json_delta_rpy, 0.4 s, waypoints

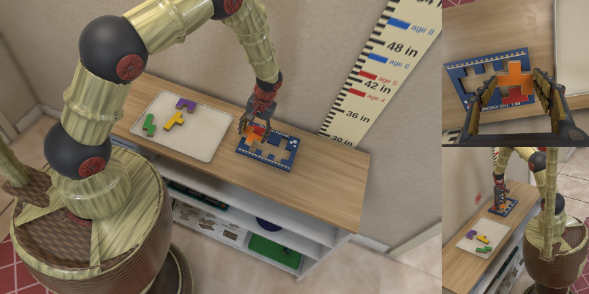R 576 -258 86, -1 1 -100, 11 99 1, 76. Base. Camera -177 -385 1010, 56 18 -81, 41 -91 8

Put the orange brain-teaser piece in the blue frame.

{"arm": {"position": {"x": 1.5, "y": -17.1, "z": -8.8}, "rotation": {"roll": -0.3, "pitch": 0.1, "yaw": 8.0}, "grip": 0.51}, "base": {"forward": -0.1, "left": -0.1, "turn_left": 0.0}}
